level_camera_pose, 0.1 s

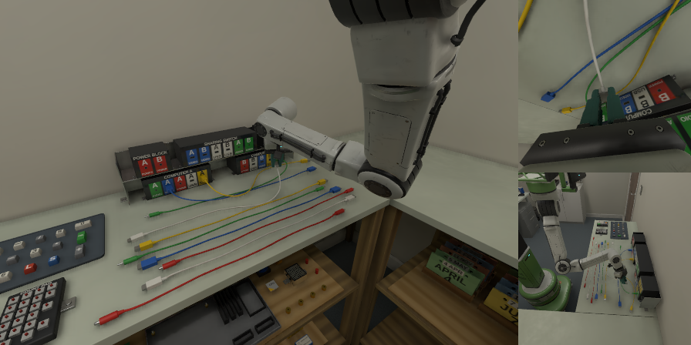R 54 357 798, -4 91 42, -100 0 -9, 15. Base. Camera 419, -1 45 89, 100 3 0
R513589449496591542400500491015 B500500500

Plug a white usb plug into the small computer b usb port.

R508589450490591541403500475000
